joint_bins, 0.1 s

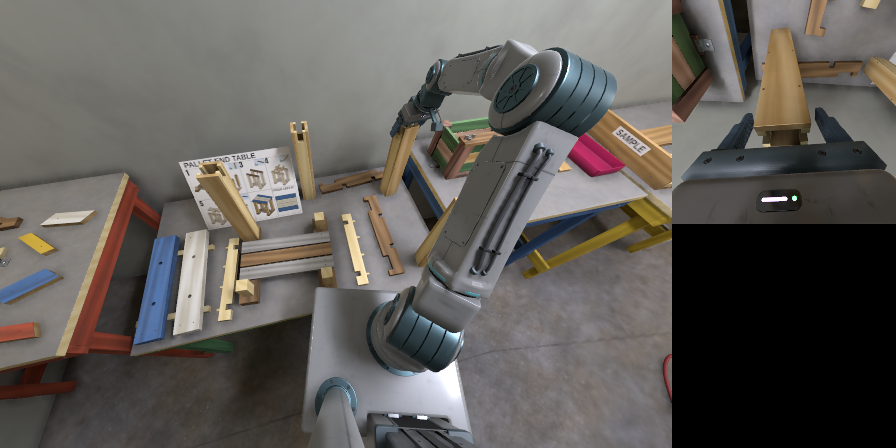R joints 28 37 29 84 -8 43 -28, 705 -54 327, 36 16 -92, -43 90 -1, 88. Torso joints 482. Base. Camera -8 153 819, 53 3 -85, 5 -100 0

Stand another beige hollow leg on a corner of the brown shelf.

128 128 128 128 128 128 128 111 128 128 128 128
